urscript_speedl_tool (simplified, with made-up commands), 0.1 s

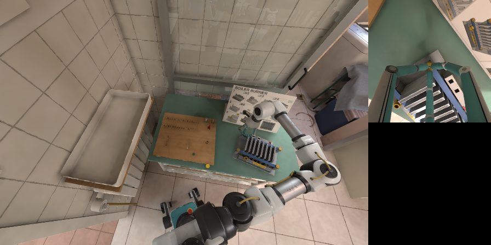R 430 911 440, 0 100 0, 100 0 4, 7, tips 0 -10 199, 9 5 199, -9 6 199. Base. Camera 988, 0 86 50, 100 0 0

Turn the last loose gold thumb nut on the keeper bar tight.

speedl(in_tool([0.003, -0.004, 0.000, -0.02, 0.00, 2.18]), a=5)
rq_move(245)
set_thumb([0.000, 0.000, 0.000])
set_index([0.000, 0.000, 0.000])
set_middle([0.000, 0.000, 0.000])
set_base([0.000, 0.000, 0.00])
